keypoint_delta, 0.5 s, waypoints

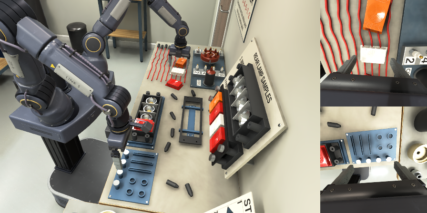R -109 630 467, 2 100 0, -16 1 -99, 110. L 125 718 1156, 0 100 -1, 96 0 -26, 92. Base. Camera 773, 1 67 74, 100 -2 0

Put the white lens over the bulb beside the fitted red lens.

R498510488498501500498500500 L500500500 B500500500
